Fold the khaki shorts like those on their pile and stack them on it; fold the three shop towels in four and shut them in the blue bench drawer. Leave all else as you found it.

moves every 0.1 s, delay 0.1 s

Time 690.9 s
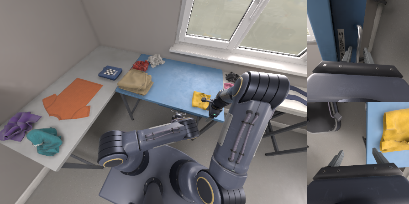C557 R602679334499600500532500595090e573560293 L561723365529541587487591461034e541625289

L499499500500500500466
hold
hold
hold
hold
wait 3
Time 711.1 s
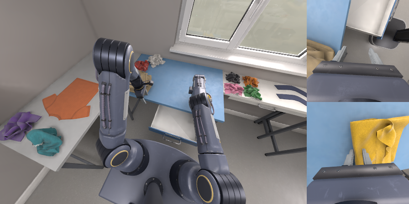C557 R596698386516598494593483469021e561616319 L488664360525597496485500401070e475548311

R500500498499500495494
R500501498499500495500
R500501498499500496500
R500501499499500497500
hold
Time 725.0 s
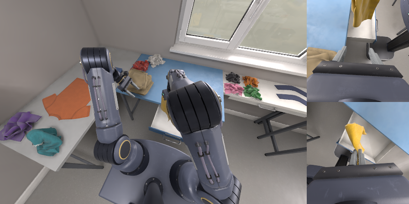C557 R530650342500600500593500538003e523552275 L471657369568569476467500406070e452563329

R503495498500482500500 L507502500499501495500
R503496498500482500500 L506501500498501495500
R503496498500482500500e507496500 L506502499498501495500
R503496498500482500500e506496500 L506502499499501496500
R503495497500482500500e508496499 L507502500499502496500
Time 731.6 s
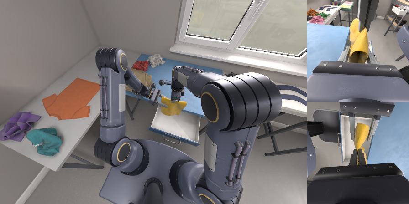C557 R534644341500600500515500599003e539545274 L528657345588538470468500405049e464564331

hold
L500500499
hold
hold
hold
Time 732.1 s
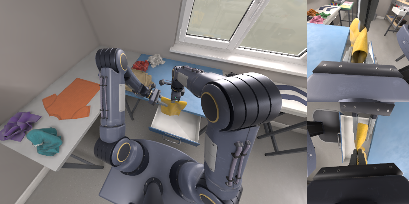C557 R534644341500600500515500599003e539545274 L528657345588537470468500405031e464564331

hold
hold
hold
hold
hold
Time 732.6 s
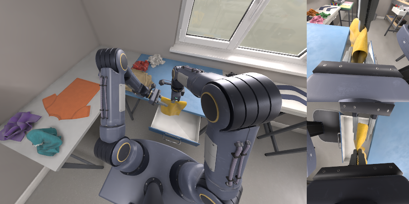C557 R534644341500600500515500599003e539545274 L528657345588537470468500405031e464564331

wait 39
L501500498501500500490
L501500498501500500490
L500501499500500500490
L500505499
L500511499
L501516499500500500490
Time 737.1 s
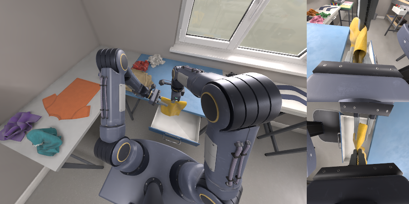C557 R534644341500600500515500599003e539545274 L528658345588538470468500405021e464565332

L501519499
L500521499500499500497
L500521499e505517511
L500520499e506516510
L500518499e504516509
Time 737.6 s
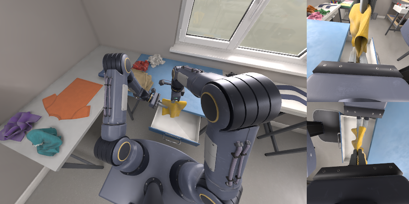C557 R534644341500600500515500599003e539545274 L528670345588537471468500405008e466575339

L500518499e503516509
L500518499
L500517499501500500505
L500518499
L500518499
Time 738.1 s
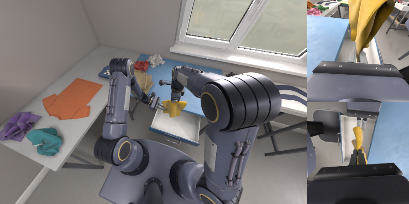C557 R534644341500600500515500599003e539545274 L528680345588537471469500405008e467583343

L500517499
L500517499500500500505
L501515499500500500497
hold
L500501499
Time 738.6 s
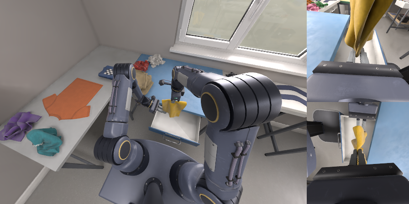C557 R534644341500600500515500599003e539545274 L528689345588537471468500405013e467591346

hold
L500500499
hold
hold
hold
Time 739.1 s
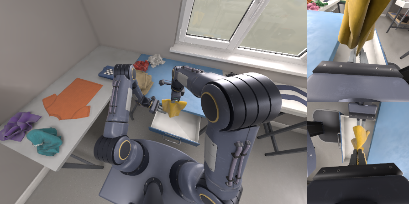C557 R534644341500600500515500599003e539545274 L528689345588537471469500405010e467591346

hold
hold
hold
hold
L495498501
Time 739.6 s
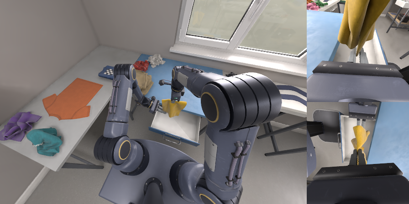C557 R534644341500600500515500599003e539545274 L528689345588537471469500405010e467591346

L489496503
L484494505e496496499
L482493505
L481491505
L479490506
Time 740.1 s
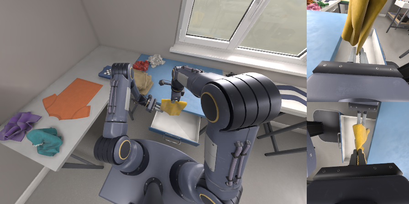C557 R534644341500600500515500599003e539545274 L520686348588537471469500405010e463588345

L477488507
L475487507500500500510
L473484509500500501500
L471482512500500502520e490488494
L469479514501501502500e491486493
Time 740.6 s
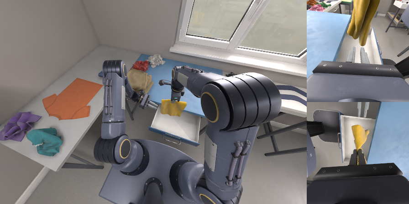C557 R534644341500600500515500599003e539545274 L506679353588539471469500405029e456582343

L469478514501501502514e490487492
L470479514501500502500e490488493
L473481513501500503513
L475483511501501503500
L476484511501502503514
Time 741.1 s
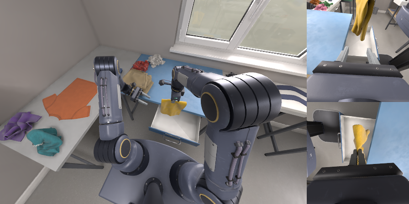C557 R534644341500600500515500599003e539545274 L490668361585543471468500405056e451576339

L478485511501502503500
L481486509501502503500
L488491505
hold
L500499499
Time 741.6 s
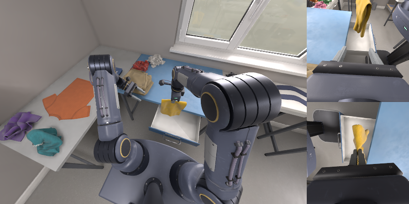C557 R534644341500600500515500599003e539545274 L482663365583547469465500406070e449574337

hold
hold
hold
hold
hold
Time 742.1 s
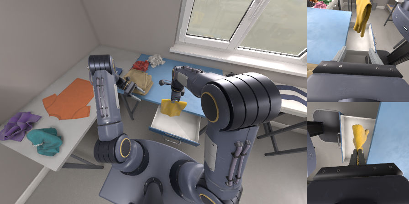C557 R534644341500600500515500599003e539545274 L481663365583547469465500406070e449574337

hold
hold
hold
R510499495500507500500 L495497502501498502500
R520500491500514500500e502498494 L489494506502495504500
R524500488500517500500e502497493 L486492507502493505500
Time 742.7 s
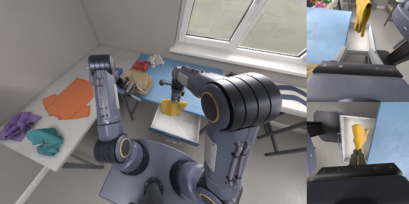C557 R537644340500600500522500597003e540545272 L480663366583549472467500405070e448572336

R522500489500517500500 L487493507501494505500
R523500490500517500500 L487493508501494505500e501492495
R523501490500517500500 L487494507502494505500e502492495
R522501490500517500500 L488493506502494505500
R520501490500516499500 L488494506501494505500
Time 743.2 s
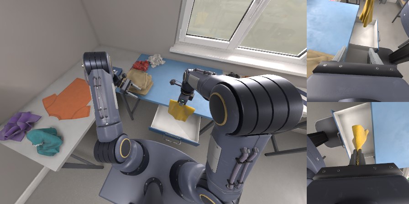C557 R548645335500600500551500586003e542543270 L472659371581557483478500402070e448567332

R520502490500516499500 L489494506501495505500
R519502491500516500500 L489494506501495505500
R519502492500516500500 L490494505501495505500
R518502492500516500500 L491494505501496505500
R517502492500515500500 L491495504500496505500
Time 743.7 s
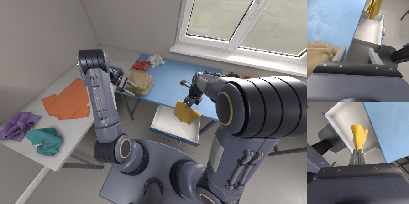C557 R558646331500600500574500567003e544542269 L466656374576564491488500401070e447563329

R516502493501515500500e498501501 L491495504500496505500
R515503494500515500500 L492495504501497505500
R515503494500515500500 L493495504501498505500
R515503494500515500500 L494495504500498505500
R514504494500515500500 L494495503500498505500
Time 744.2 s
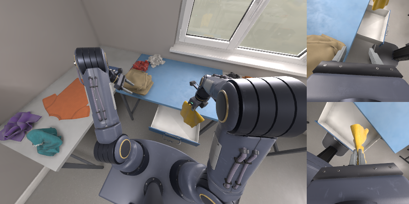C557 R567648328500600500590500544003e544542270 L462654377570571496494500400070e448561327

R513505494500516500500 L494496503501497505500
R513506494500517499500 L494496503501497505500
R513507495500517499500 L495495503500498505500
R513508495500517500500 L495496503500499505500
R512509495501518500500e497506509 L495496503500498505500
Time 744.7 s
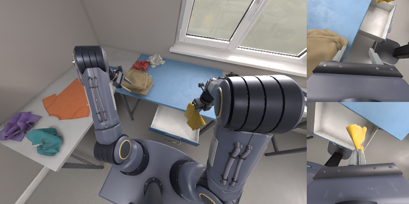C557 R573651326501600500598500518003e543543272 L459653379565576499498500400070e449559326

R512509495501517500500e496506510 L496496502500498505500
R511510495500516500500 L496496502500498505500
R511510496500515500500 L496496502500499505500
R510511496500514500500 L496496502500499505500
R509512496500513500500 L496496501501499504500
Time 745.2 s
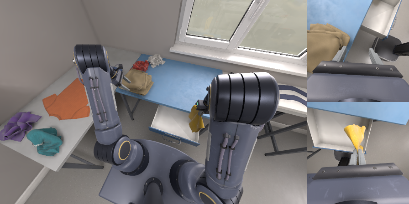C557 R579657324500600500599500485003e543547278 L456651381557582500501500400070e452557324

R508513496500511500500 L496497501501499504500
R507512496501508500500 L496497501500499504500
R505512497501506500500 L497497501
R505513497500504500500 L497497500500500503500
R504514498 L496497500500500503500
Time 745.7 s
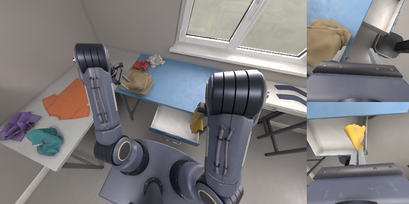C557 R583664322500600500595500469003e544550283 L453650383551586501502500400070e453556323

R503516498500500499500 L496496501500500502500e505501501
R502517498500500498500 L496497500500500502500
R502519498500500498500 L497497500
R502519498499500498500 L497497500500500501500
R502518498499500497500e495514515 L497498499500500501500
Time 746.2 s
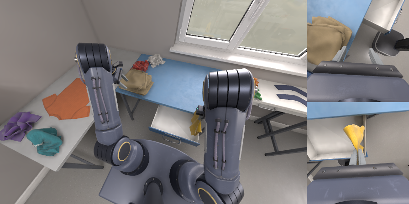C557 R584674322503600499595497468003e546555290 L451648383548588501502500400070e454556323

R501512499 L499498499
hold
hold
hold
L500499499
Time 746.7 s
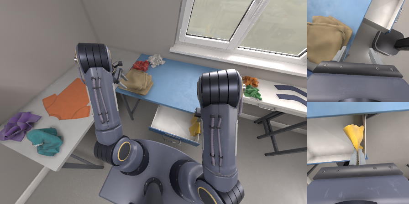C557 R584678322505600499595495469003e544557292 L451648383547588501502500400070e454556323

hold
hold
hold
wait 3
R501507499500500499500
R501513499
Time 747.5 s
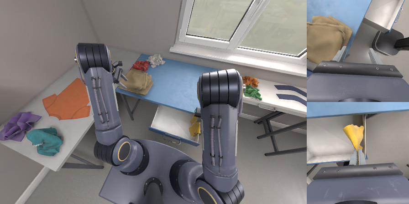C557 R584678322505600499595495469003e544558293 L451648384547588501502500400070e454556323

R501514499499501498500
R500512499499501497500
R498510499499500496500
R496507500499500496500
R492506502499500496500
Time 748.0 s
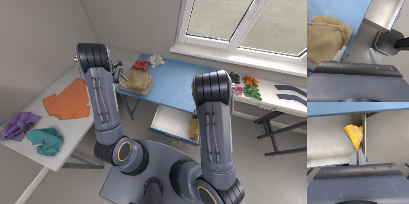C557 R584685322510599497594490468003e542562296 L451648383547588501502500400070e454556323

R489505503499500495500
R488505503498500494500
R488505503498500494500
R488506503498500494500
R488507503498500494500
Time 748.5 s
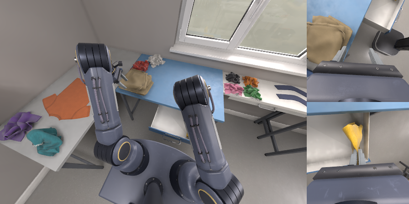C557 R578688324520598493593479469003e526570297 L451648383547588501502500400070e454556323

R488508503498500493500
R488508503498500493500
R488508504498500493500
R489508503498500494500e473525496
R490509503498500494500
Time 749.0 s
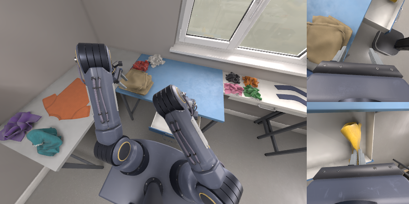C557 R571693326532594489589466470003e511582296 L451648383547588501502500400070e454556323

R490510502498500494500
R490510502498500494500
R490510502499500495500
R491511502499500495500
R491511502498500495500
